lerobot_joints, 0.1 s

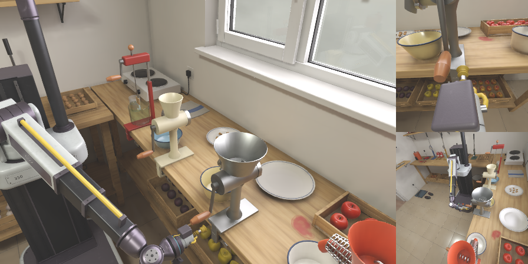R joints -20 70 107 127 97 -71 -123, 680 425 928, 0 100 0, 98 0 20, 40. Torso joints 674. Camera 1165 73 1669, -70 48 -53, 56 83 -1
{"j1.pos": -20.2, "j2.pos": 69.9, "j3.pos": 107.0, "j4.pos": 127.2, "j5.pos": 97.3, "j6.pos": -71.1, "j7.pos": -122.6, "grip.pos": 100, "t1.pos": 674.3}

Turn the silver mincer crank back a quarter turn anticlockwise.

{"j1.pos": -20.7, "j2.pos": 67.5, "j3.pos": 104.9, "j4.pos": 125.0, "j5.pos": 98.3, "j6.pos": -71.0, "j7.pos": -125.2, "grip.pos": 100, "t1.pos": 674.3}
